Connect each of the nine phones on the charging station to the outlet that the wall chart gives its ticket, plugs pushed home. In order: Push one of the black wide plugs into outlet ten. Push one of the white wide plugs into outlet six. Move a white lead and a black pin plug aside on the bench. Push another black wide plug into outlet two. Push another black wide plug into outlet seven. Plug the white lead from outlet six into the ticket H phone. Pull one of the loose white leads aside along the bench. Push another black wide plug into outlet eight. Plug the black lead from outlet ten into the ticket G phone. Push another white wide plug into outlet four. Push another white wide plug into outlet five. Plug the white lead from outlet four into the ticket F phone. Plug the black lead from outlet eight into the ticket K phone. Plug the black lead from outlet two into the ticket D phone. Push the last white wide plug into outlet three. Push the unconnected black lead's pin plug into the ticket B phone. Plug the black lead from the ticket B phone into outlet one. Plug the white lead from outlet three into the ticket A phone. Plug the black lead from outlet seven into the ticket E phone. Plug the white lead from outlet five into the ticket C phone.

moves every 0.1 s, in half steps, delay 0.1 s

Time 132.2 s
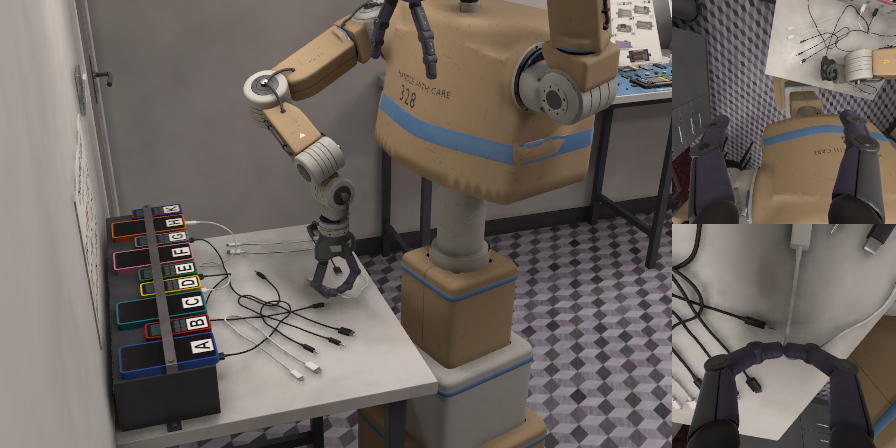C526 R501712594502600498580500560000t500492630i500507631e468617630 L526576553500600500447500585126t500575646i500426647e583517541

R526514482498494500500i500495497
R514506492t500501499i500498498
Rt500496500i500504500
Rt500493500i500508500
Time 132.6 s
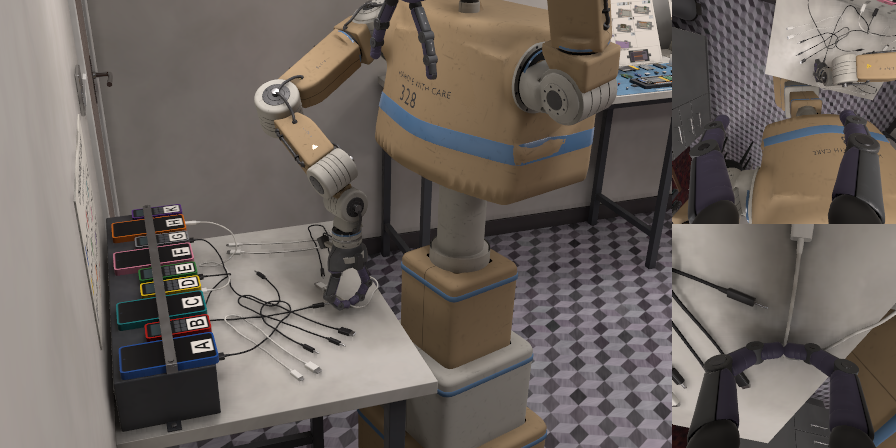C526 R505714591502600497578500563000t500491630i500507630e471619628 L526576553500600500447500585126t500575646i500426647e583517541

Rt500493500i500508500
Rt500495500
Rt500498500
Ri500501500
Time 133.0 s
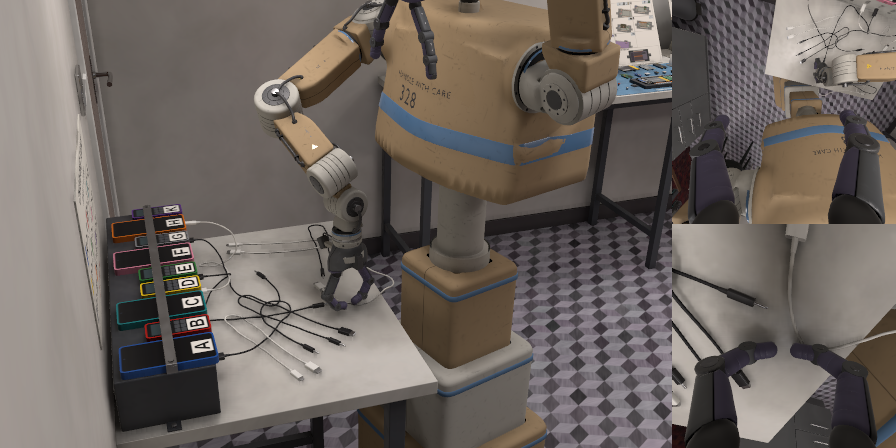C526 R504714591502600497578500562014t500484630i500515631e471619628 L526576553500600500447500585126t500575646i500426647e583517541

hold
hold
hold
R502494502
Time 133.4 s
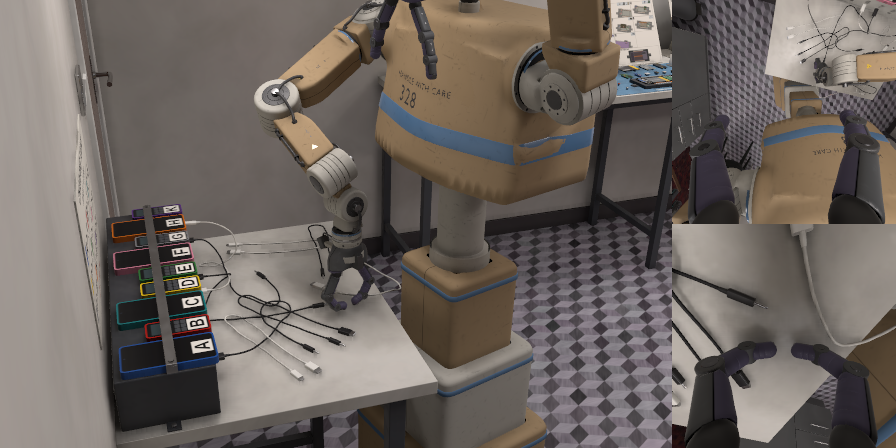C526 R504714591502600497578500562014t500484630i500515631e471619628 L526576553500600500447500585126t500575646i500426647e583517541

R502488502
R502476500
R502464500
R502458504
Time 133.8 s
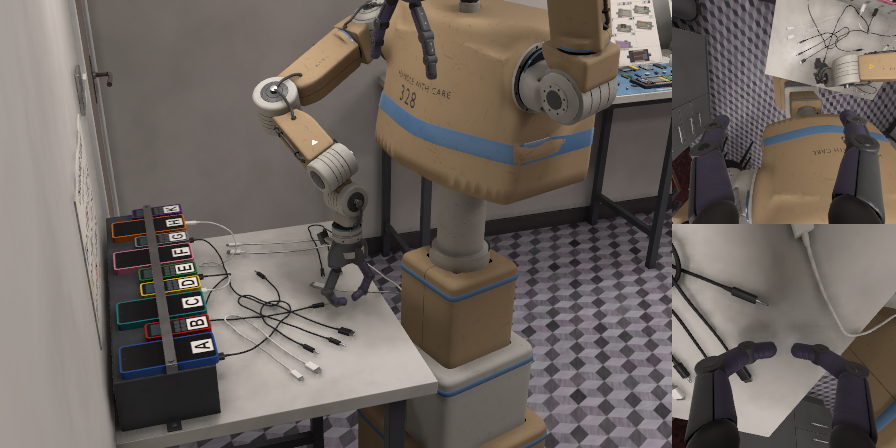C526 R505709591502600497578501562014t500484630i500515631e470616627 L526576553500600500447500585126t500575646i500426647e583517541

R500456510500502500500
R496462536502510500500e476464510
R492472566502518500500e464466530
R487480590500526500500e460484554
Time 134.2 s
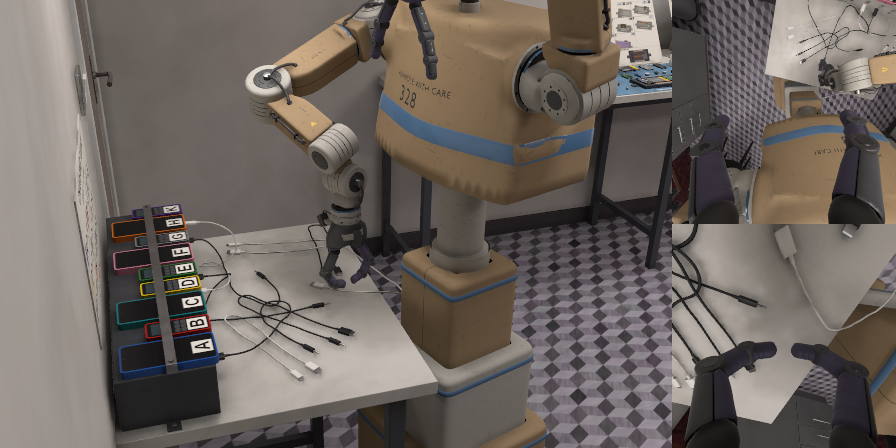C526 R503702599502600497582501557014t500484630i500515631e465610631 L526576553500600500447500585126t500575646i500426647e583517541

R485486602500532500500e458486564
R485490608502536498500e460478564
R485490604502536498500
R487492594502532500500
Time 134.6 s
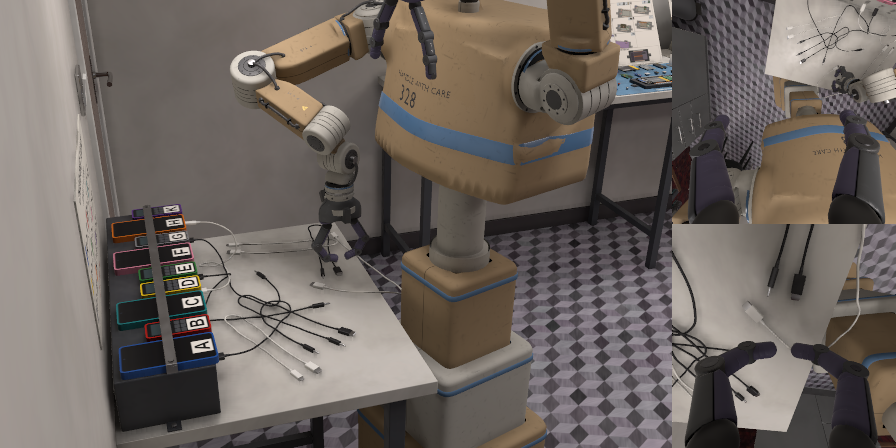C526 R500699621501600496594500534014t500484630i500515631e456607645 L526576554500600500447500585126t500575646i500426647e583517541

R491498580502524500500
R494508556502516500500e488518564
R496516532502508500500
R500514514
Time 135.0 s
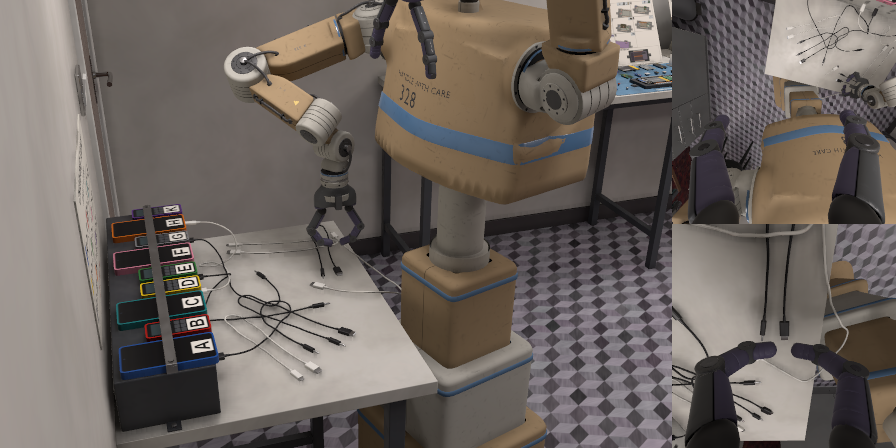C526 R498701634501600496598500521014t500484630i500515631e454610658 L526576554500600500447500585126t500575646i500426647e583517541

hold
hold
hold
R502512502500508502500
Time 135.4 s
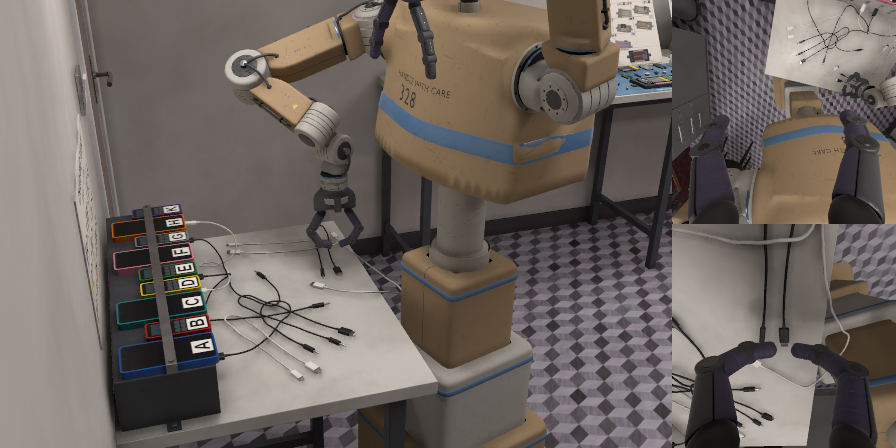C526 R498702634501600497598500521014t500484630i500515631e454611658 L526576554500600500447500585126t500575646i500426647e583517541

R502528506498516504500
R504538506498522508500
R504542504500524508500
R504538502500516506500
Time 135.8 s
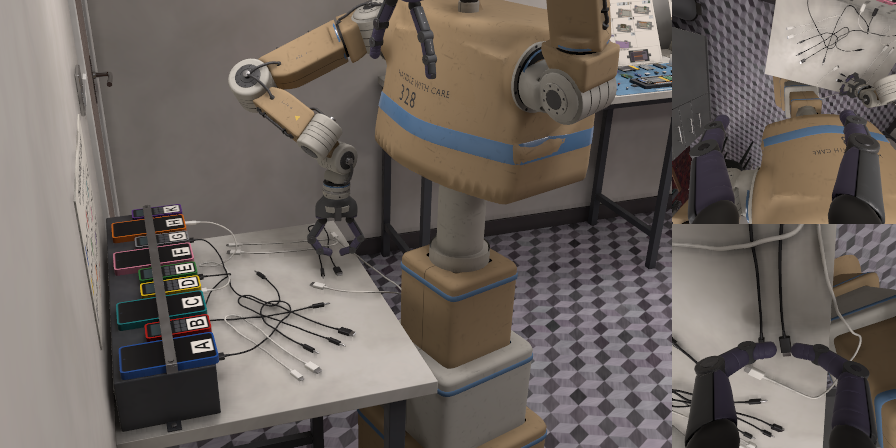C526 R498710635496600497600504506014t500484630i500515631e456618659 L526576554500600500447500585126t500575646i500426647e583517541

R502528502498508502500
R502520502
R502512500
R502506500
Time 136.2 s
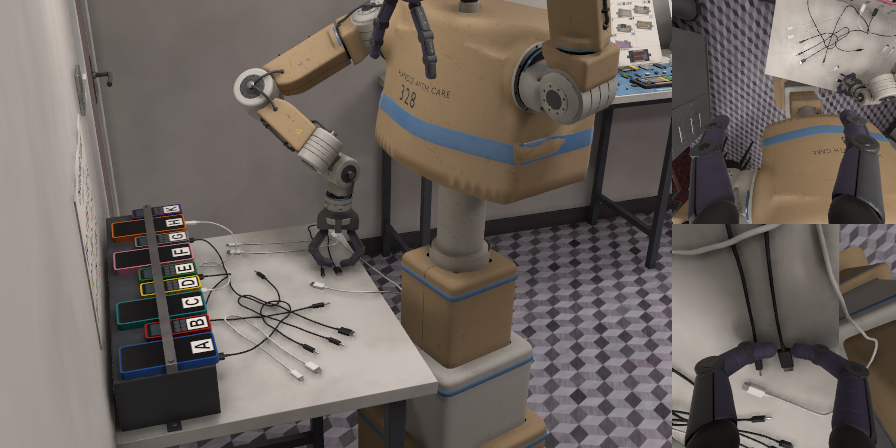C526 R498715635495600496600505502014t500484630i500515631e458622661 L526576554500600500447500585126t500575646i500426647e583517541

hold
hold
Rt500505500i500495500
hold
Rt500505500i500495500
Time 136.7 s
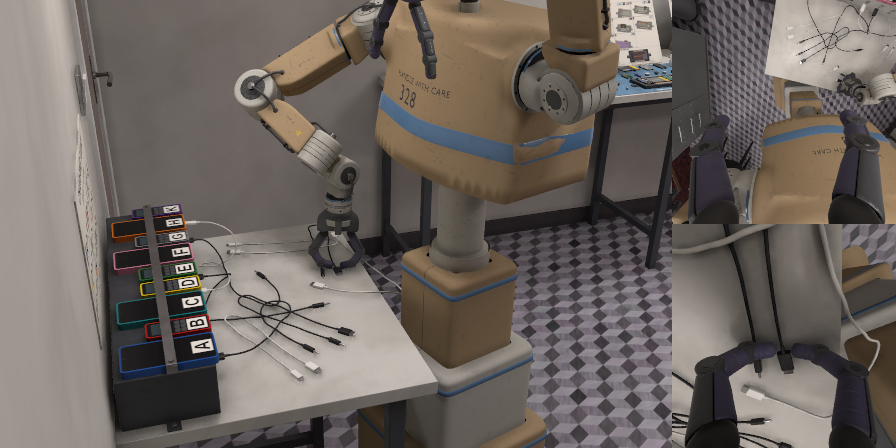C526 R498716635495600496600505503010t500486630i500513631e458622662 L526576554500600500447500585126t500575646i500426647e583517541

Rt500504500i500495500
Ri500495500
Rt500503500i500495500
Rt500504500i500495500
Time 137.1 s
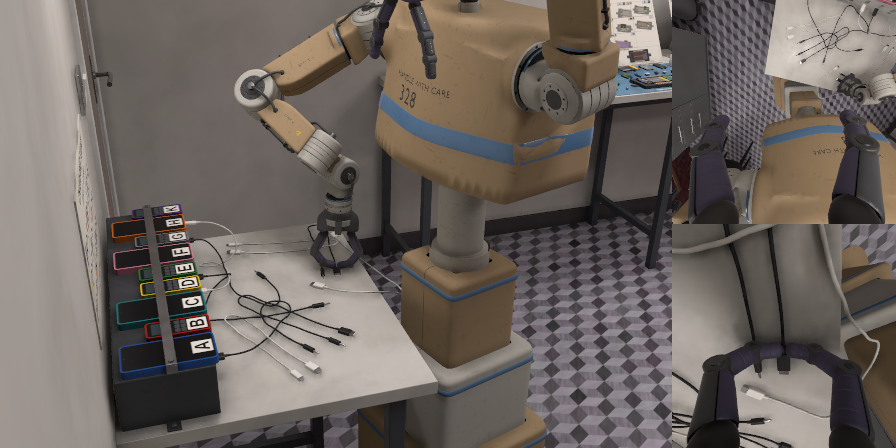C526 R498716635495600496600505503000t500491630i500508631e458622662 L526576554500600500447500585126t500575646i500426647e583517541

Rt500503498i500494497
Rt500503497i500494496
Rt500504497i500493496
Ri500493496
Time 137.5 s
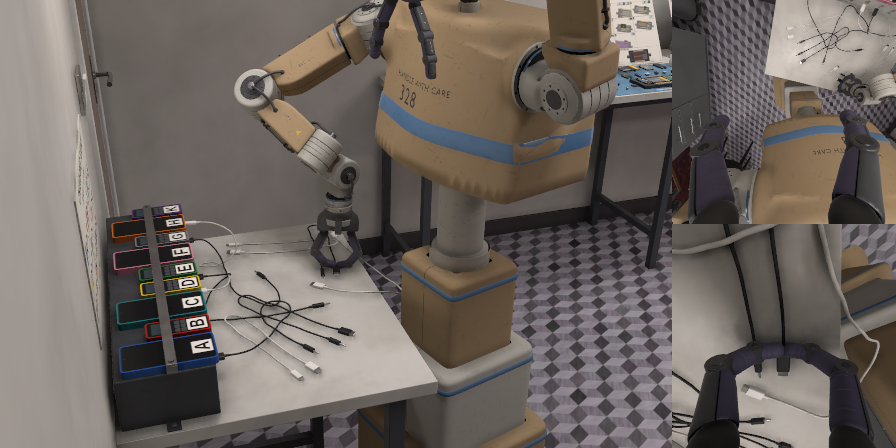C526 R498716635495600496600505502000t500492630i500507631e458622662 L526576554500600500447500585126t500575646i500426647e583517541

hold
Rt500505497i500492495
R502494500
R496476502500504500500t500506496i500490494
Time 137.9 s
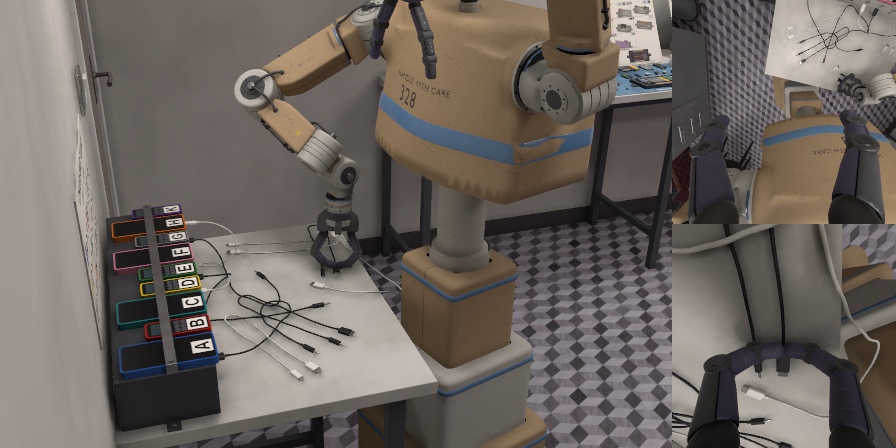C526 R498716635495600496600505503000t500492630i500507631e458622662 L526576554500600500447500585126t500575646i500426647e583517541

R484458502500512500500
R462452498502530500500t500507496i500489493
R442454490502546498500
R426464485500552498500t500508495i500487492
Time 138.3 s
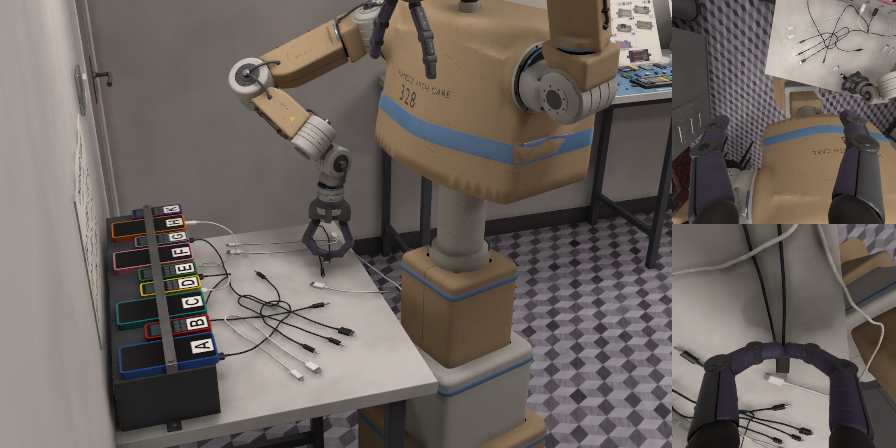C526 R489707634495600497598504482000t500492630i500507631e454613664 L526576554500600500447500585126t500575646i500426647e583517541

R420476481500554498500
R416484479500556498500t500509494i500486490e488464526
R416488481500554498500i500485490e492470518
R414488481498556500500t500510494
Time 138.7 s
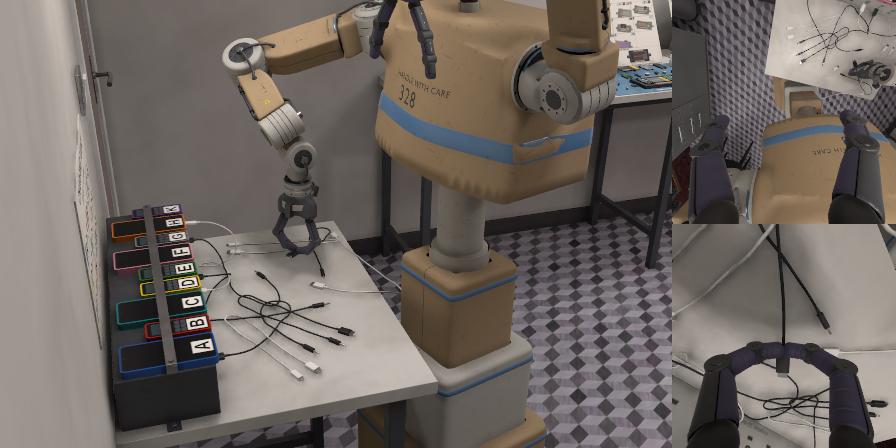C526 R471703630496600499583503444000t500492630i500507631e451606670 L526576554500600500447500585126t500575646i500426647e583517541

R416492483498554500500t500508495i500487492
R414494485498556500500
R414498489498556500500
R416502493498554500500
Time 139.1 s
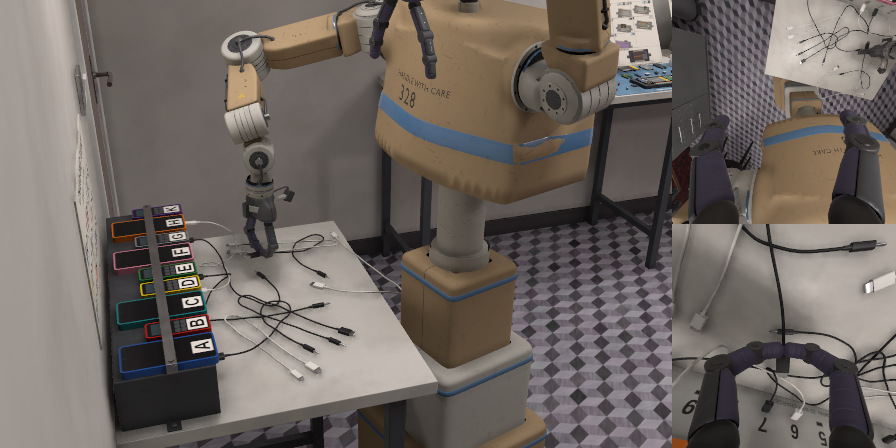C526 R452702627497600500552501415000t500492630i500507631e451604672 L526576554500600500447500585126t500575646i500426647e583517541

R416506499498550500500
R422512505500534500500t500510493i500484489
R430516507500516502500t500511492i500482487
R448518504t500513491i500480485
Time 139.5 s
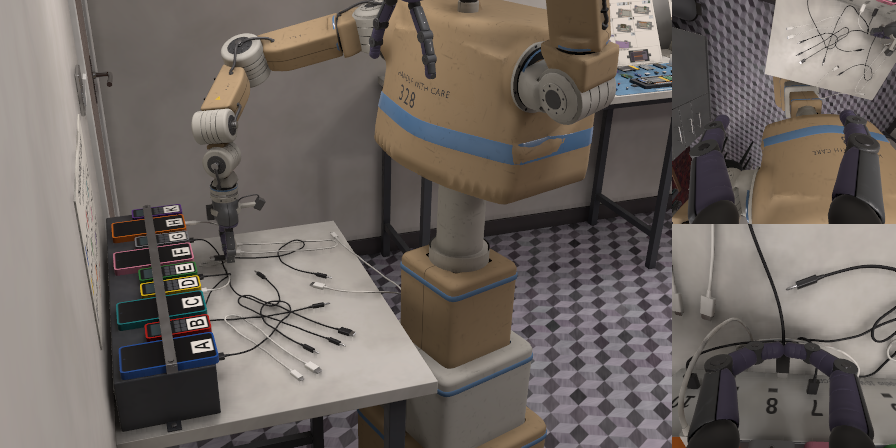C526 R434706628498600500528500404000t500492630i500507631e451605670 L526576554500600500447500585126t500575646i500426647e583517541

R470516500t500514490i500478483
R486508500
hold
Rt500511492i500482487
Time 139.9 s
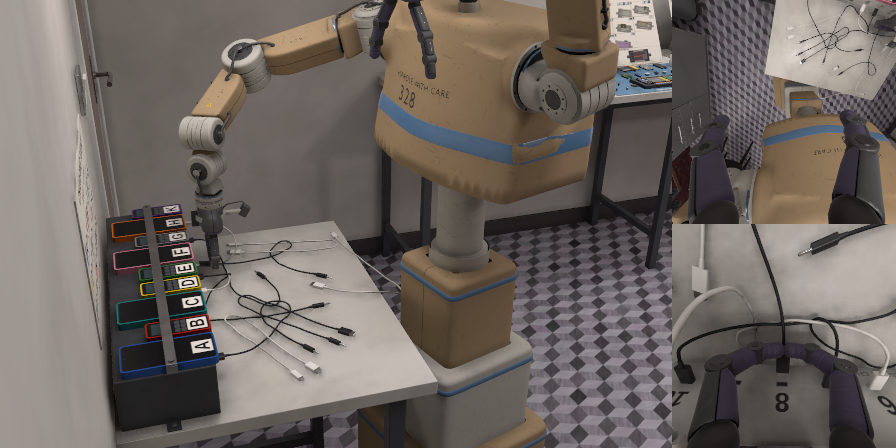C526 R430708628497600500528500404000t500492630i500507631e452607667 L526576554500600500447500585126t500575646i500426647e583517541

Rt500508495i500487492
R502496498
R498496498
R494498496
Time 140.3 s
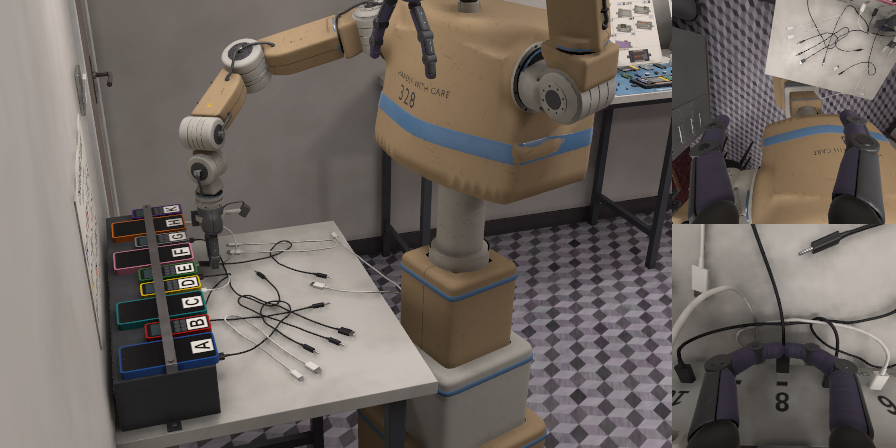C526 R429708628497600500528501404000t500492630i500507631e452607667 L526576554500600500447500585126t500575646i500426647e583517541

R492498496
R494498498
R494496498
R496496498
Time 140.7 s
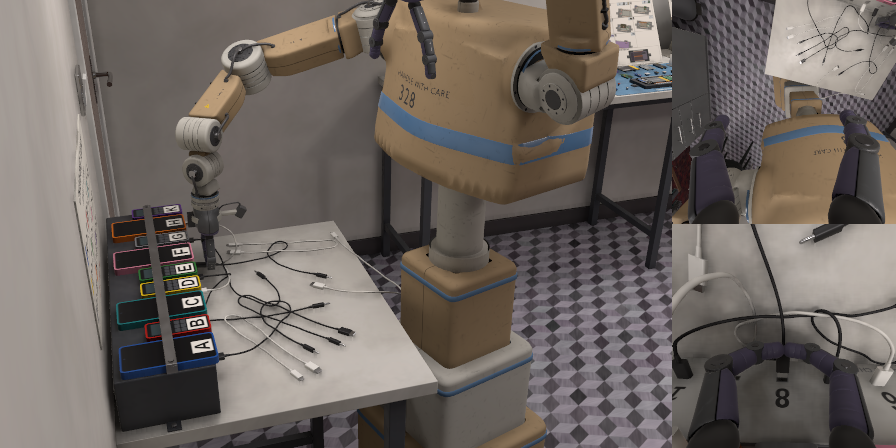C526 R427709627497600500528501404000t500492630i500507631e452607665 L526576554500600500447500585126t500575646i500426647e583517541

R494494496
R494492496
R494490496
R492488496t500510493i500484489
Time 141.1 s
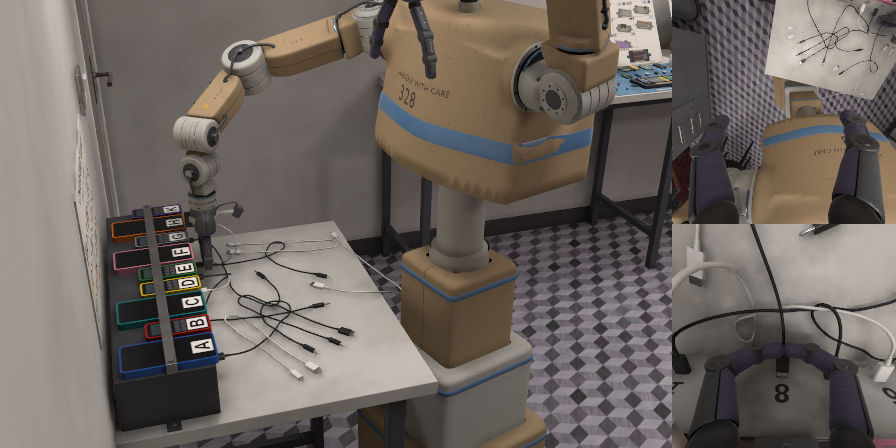C526 R426708626497600500528501404000t500492630i500507631e452607664 L526576554500600500447500585126t500575646i500426647e583517541

R490488496t500512492i500482487
R488490494t500513490i500479484
R486492494t500515489i500477482
R484492494t500516488i500475480
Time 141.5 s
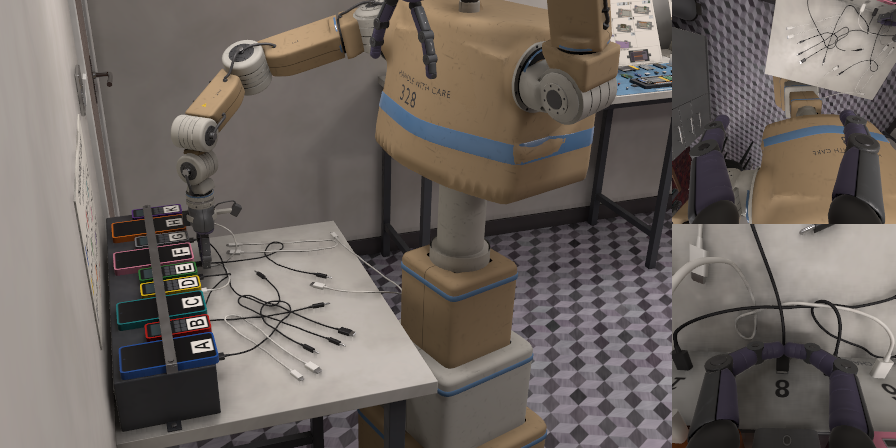C526 R425707626498600500528501404000t500492631i500507632e452607663 L526576554500600500447500585126t500575646i500426647e583517541

R482492494t500517487i500474479
Ri500474478
hold
hold
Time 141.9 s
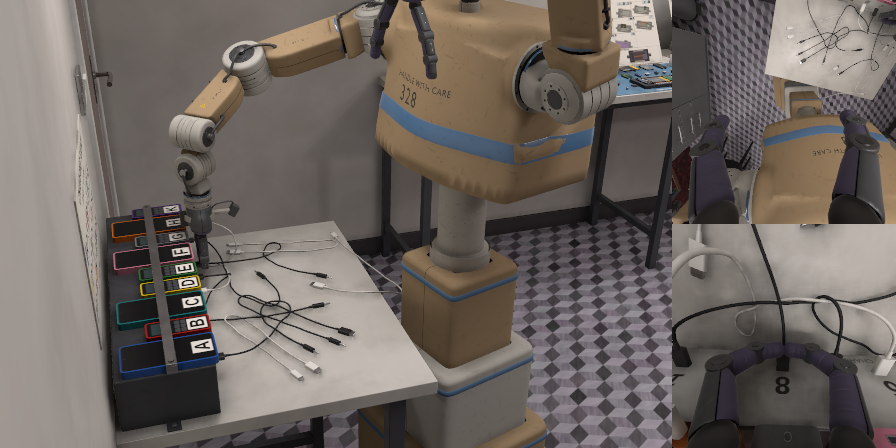C526 R424707626498600500528501404000t500493631i500507632e452607662 L526576554500600500447500585126t500575646i500426647e583517541

hold
R498494496t500516487i500475479
R504496498t500509492i500485488
R504496500t500498497i500500496
R506492500t500492499i500508499
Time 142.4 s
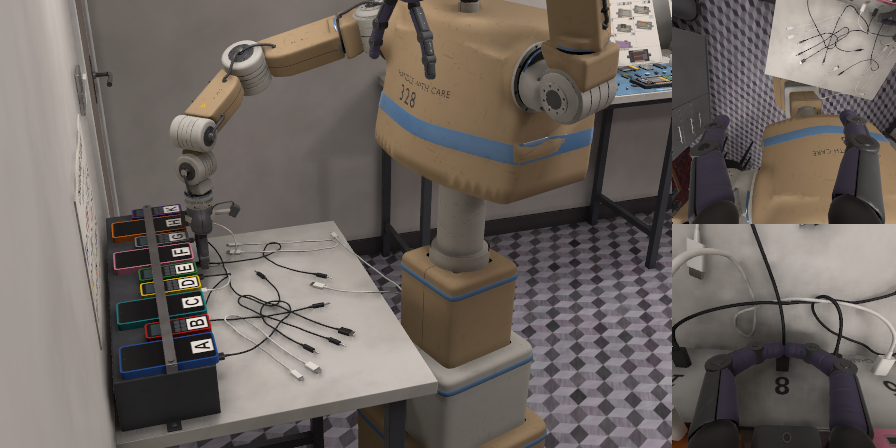C526 R424708626497600500528501404000t500492630i500507631e452607663 L526576554500600500447500585126t500575646i500426647e583517541

R510476502t500491501i500510500
R516460504500504500500t500493501e492474516
R524452504500520500500t500498501i500504501e494470524
R534448506500538500500e494474526
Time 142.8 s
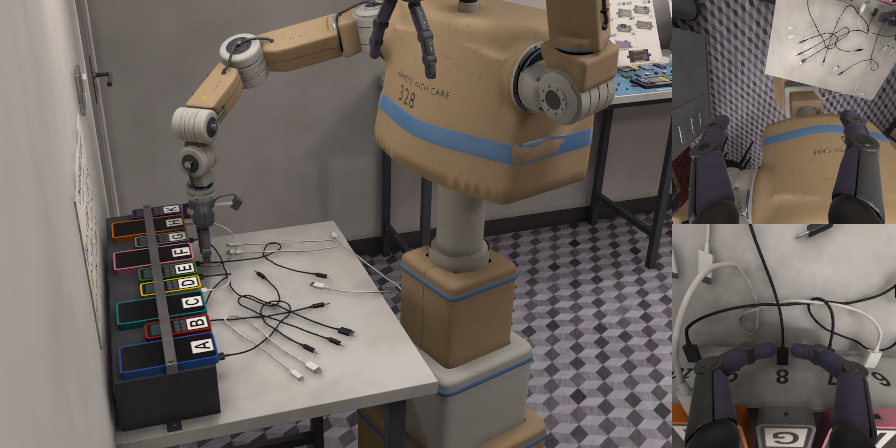C526 R427701627497600500522501403016t500483630i500516631e450602667 L526576554500600500447500585126t500575646i500426647e583517541

R544450508500552500500t500501500i500499500
R550454508500560500500
R552460506500562500500
R554466506500562500500e498482510
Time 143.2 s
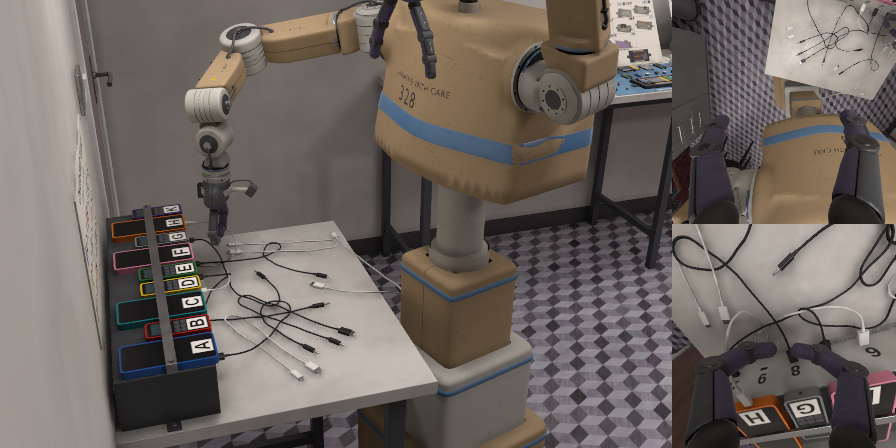C526 R437691628496600501480500402014t500484630i500515631e450599675 L526576554500600500447500585126t500575646i500426647e583517541

R554472506500562498500e496466502
R556472506500564498500e496464498
R562474504500564500500e496466490
R570480503500560500500e498476488
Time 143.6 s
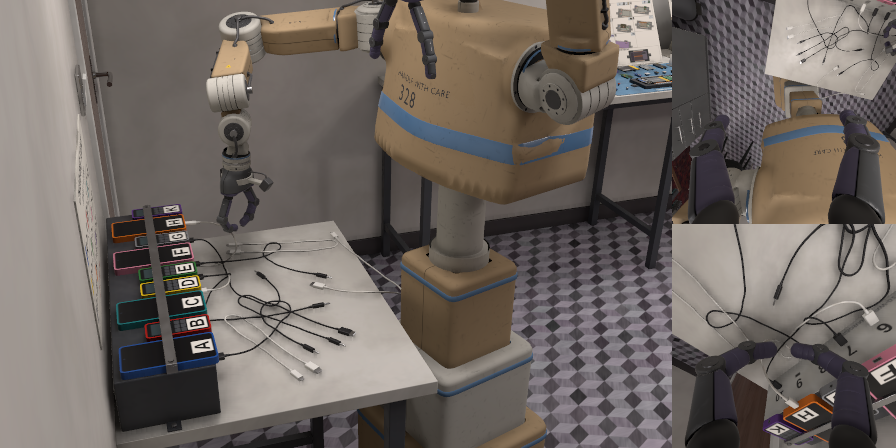C526 R449686630496600502438499422014t500484630i500515631e449592675 L526576554500600500447500585126t500575646i500426647e583517541

R576500495502548498500e498500476
R576522485502536498500
R538550474500520500500
R494568468
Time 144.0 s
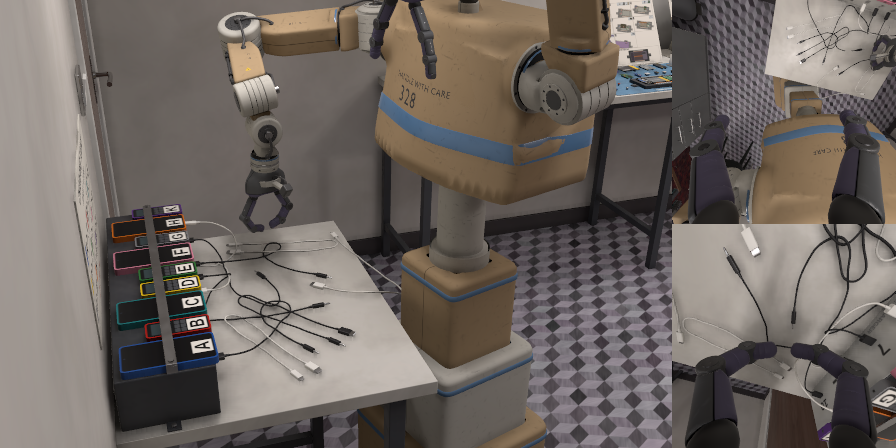C526 R461691627496600504419499441014t500484630i500515631e449596668 L526576554500600500447500585126t500575646i500426647e583517541

R478564476
R484546488
R494520496
R500504500
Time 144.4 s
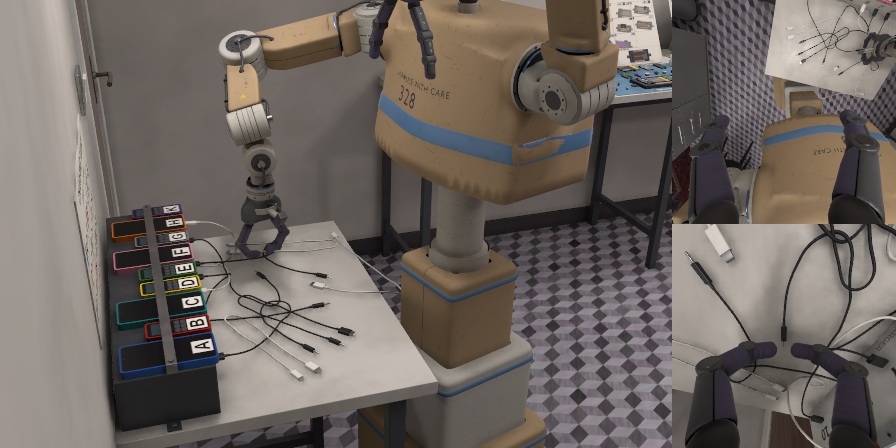C526 R458702624497600504419500442014t500484630i500515631e451602665 L526576554500600500447500585126t500575646i500426647e583517541

hold
R502498500500500500500
hold
hold
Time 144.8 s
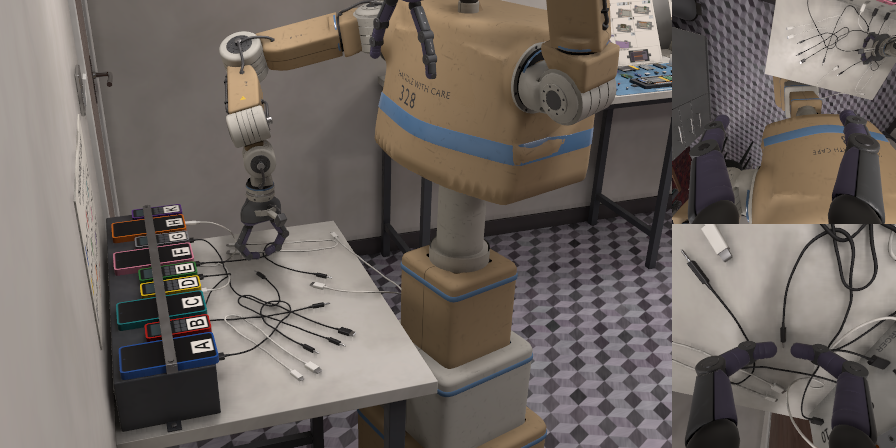C526 R458702624497600503419500442014t500484630i500515631e451603665 L526576554500600500447500585126t500575646i500426647e583517541

R504520498500498500500
R508546496500496500500
R506554498500496498500
R504548498498496498500
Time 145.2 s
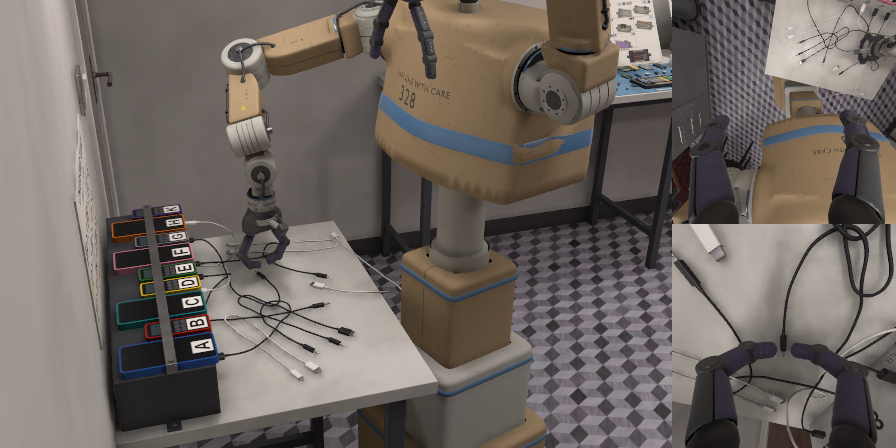C526 R458710623498600504420501440014t500484630i500515631e452608663 L526576554500600500447500585126t500575646i500426647e583517541

R504536500498498500500
R504520500
R502508500
hold
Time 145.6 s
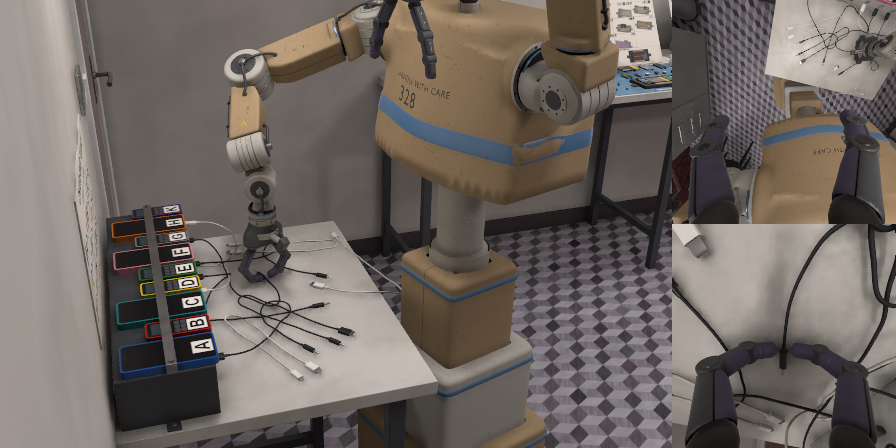C526 R458716623498600503421500439014t500484630i500515631e453612662 L526576554500600500447500585126t500575646i500426647e583517541

hold
Rt500505500i500495500
hold
Ri500495500
Rt500504500i500495500
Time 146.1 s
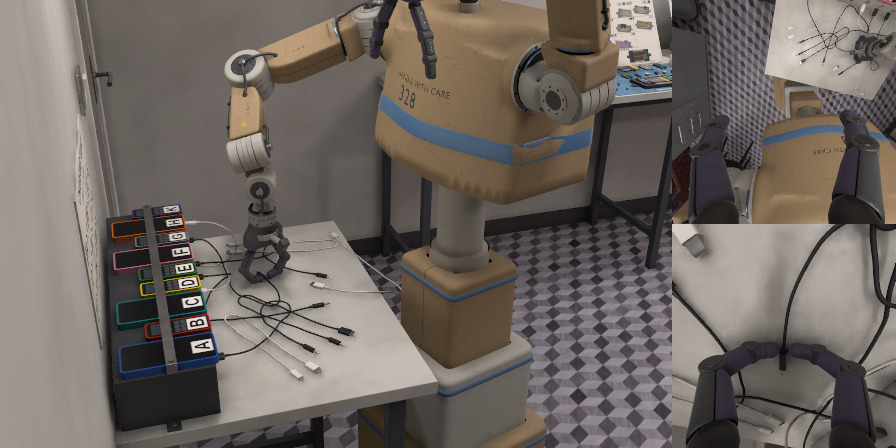C526 R458716623498600503421500439006t500489630i500511631e453612662 L526576554500600500447500585126t500575646i500426647e583517541

Ri500495500
Rt500504500i500495500
Rt500502498i500495497
Rt500503498i500493496
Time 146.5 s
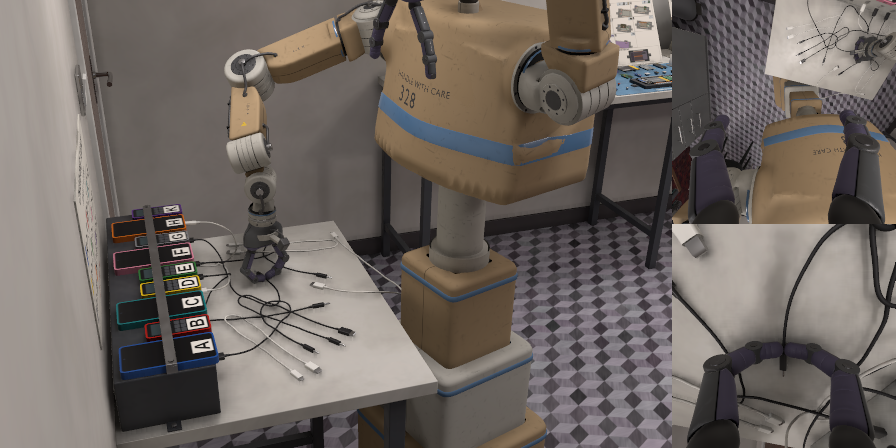C526 R458716623498600503421500439000t500491631i500508632e453612662 L526576554500600500447500585126t500575646i500426647e583517541

hold
hold
Rt500504498
Ri500493496
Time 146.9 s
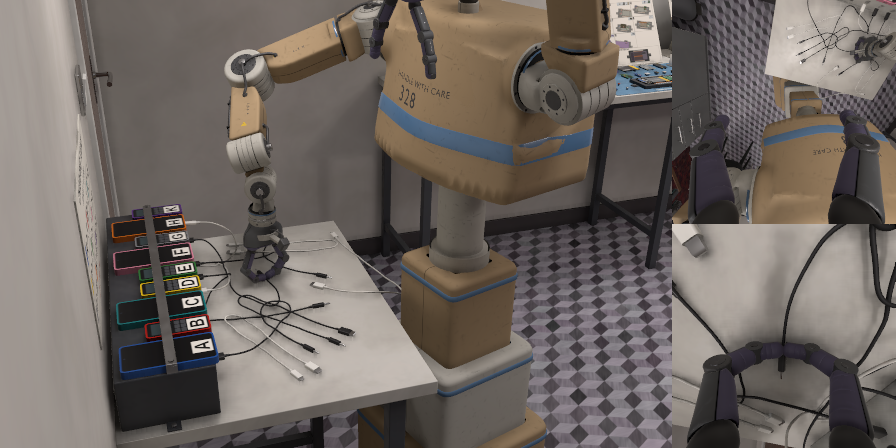C526 R458716623498600503421500439000t500491630i500506631e453612662 L526576554500600500447500585126t500575646i500426647e583517541

R502488502500496500500t500505497
R500470504500492500500i500492495
R496458510500478500500i500491495
R488460518500462500500t500506496i500490494
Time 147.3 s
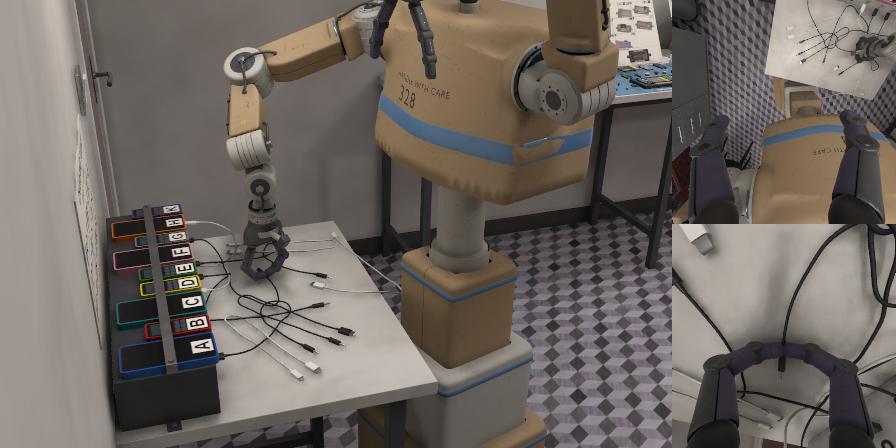C526 R458712623498600502424500435000t500492630i500506631e452608664 L526576554500600500447500585126t500575646i500426647e583517541

R482464524500450500500
R478464522500448500500t500507496i500489493
R474464518500446500500t500508495i500488492
R472466512502446500500i500487492e494464510
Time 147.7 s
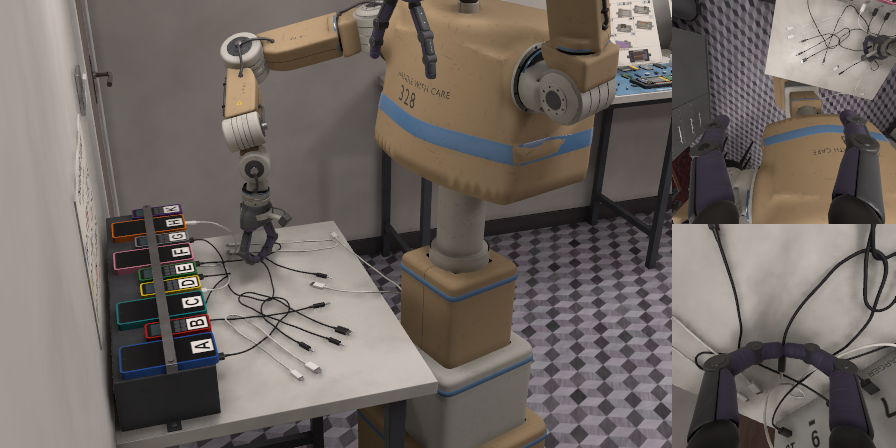C526 R453704628497600501452499412000t500492630i500506631e450601671 L526576554500600500447500585126t500575646i500426647e583517541

R470468508502448500500t500509494i500486491e494462502
R466466504500446500500e496466504
R466468502500446500500t500510494i500485490
R466468498500446500500t500510493i500484489
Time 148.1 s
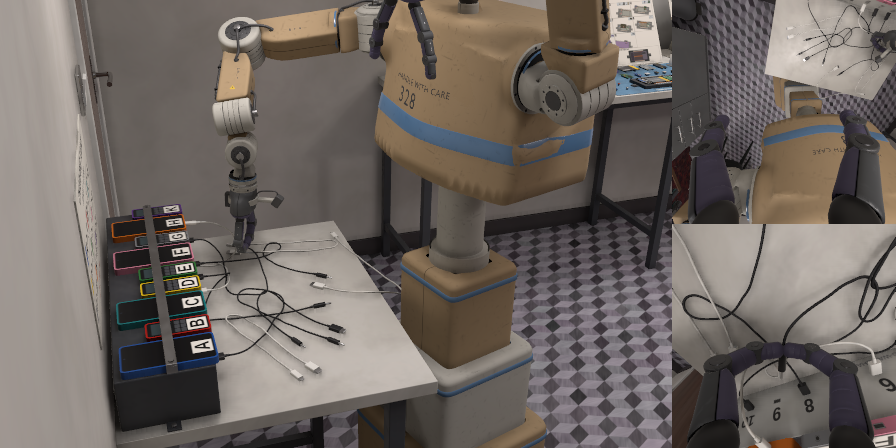C526 R446698630497600500491500400000t500492630i500506631e449594672 L526576554500600500447500585126t500575646i500426647e583517541

R462472496500450502500i500483488
R460474494500458502500t500511493i500482488
R460476492502472500500
R464482490502488500500t500512491i500481486
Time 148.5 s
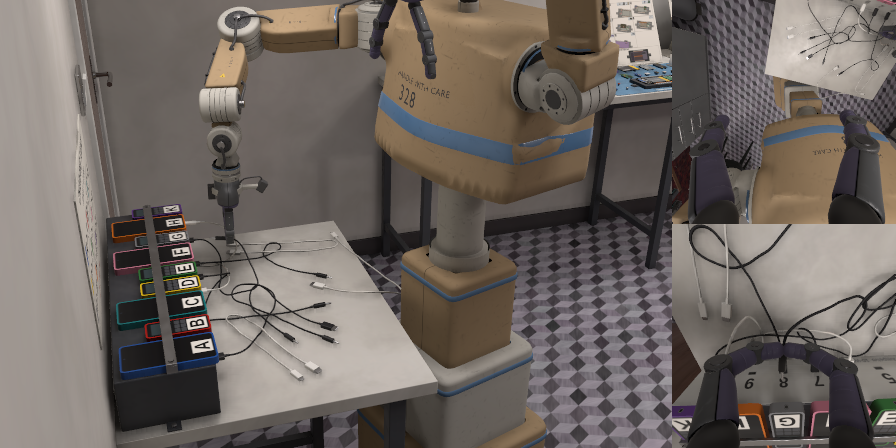C526 R437693629497600499525500403000t500492630i500506631e449590671 L526576554500600500447500585126t500575646i500426647e583517541

R476490492t500511493i500483488
Rt500508495i500487492
hold
hold
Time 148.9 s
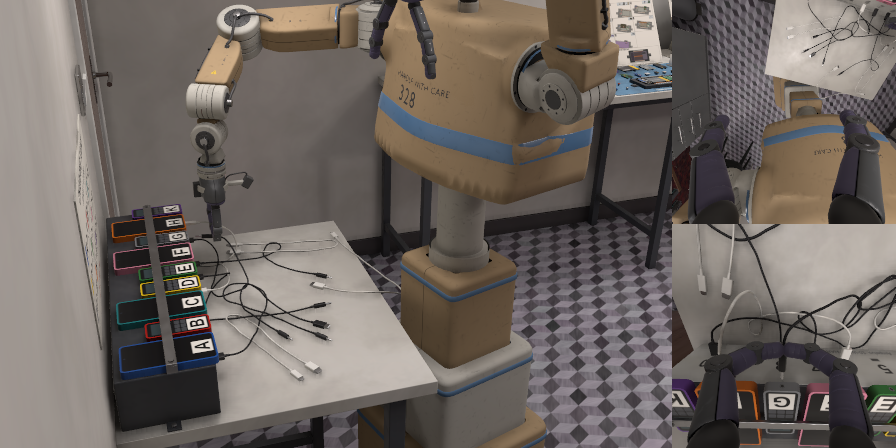C526 R432691627497600499528500404000t500492630i500506631e449589669 L526576554500600500447500585126t500575646i500426647e583517541

Ri500487491
hold
R498498498
R494498496
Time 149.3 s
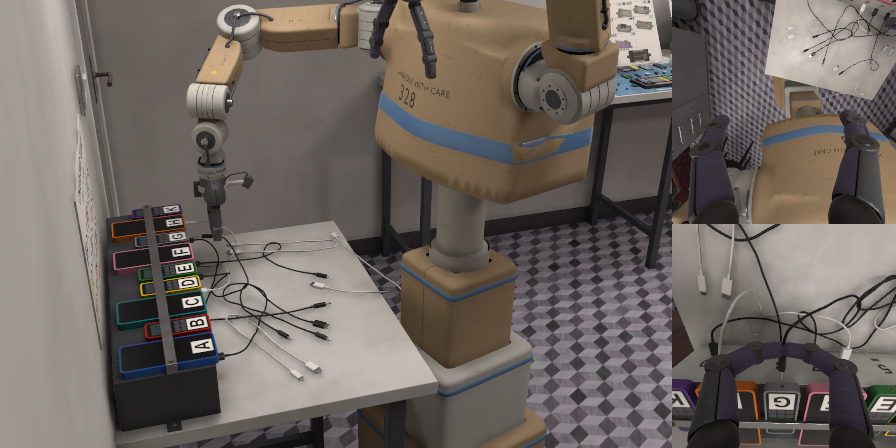C526 R432691627497600499528500404000t500492630i500506631e449589669 L526576554500600500447500585126t500575646i500426647e583517541

R492498496
R494498496
R494498498
R494496498
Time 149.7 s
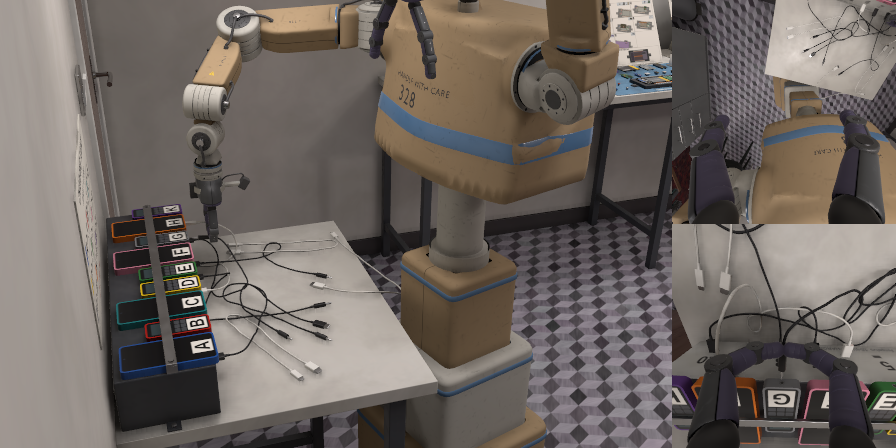C526 R430692626497600499528500404000t500492630i500506631e449590668 L526576554500600500447500585126t500575646i500426647e583517541

R494496498
R494494496
R494494496
R494492496
